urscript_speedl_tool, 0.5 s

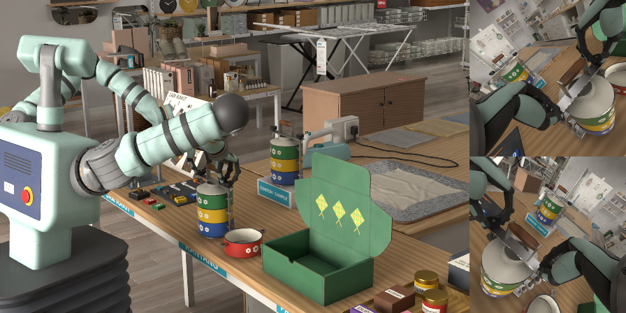R -50 624 1821, -14 98 16, 74 -1 67, 6, tips 15 32 103, 18 43 102, 3 59 107. L -128 629 1936, 8 98 -19, -93 0 -37, 15, tips 23 -25 104, 17 -55 105, 3 -50 103. Base. Camera 812, -1 29 96, 100 4 0

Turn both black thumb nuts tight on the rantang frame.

speedl(in_tool([0.001, 0.000, 0.000, 0.00, 0.00, 0.00]), a=5) # right
rq_move(235) # right
set_thumb([-0.001, -0.012, 0.004]) # right
set_index([0.000, 0.009, 0.002]) # right
set_middle([0.000, 0.007, 0.003]) # right
speedl(in_tool([-0.001, 0.000, -0.001, -0.07, 0.00, 0.32]), a=5) # left
rq_move(253) # left
set_thumb([-0.004, 0.003, 0.003]) # left
set_index([0.000, -0.002, 0.002]) # left
set_middle([0.000, 0.000, 0.000]) # left
set_base([0.000, 0.000, 0.000])
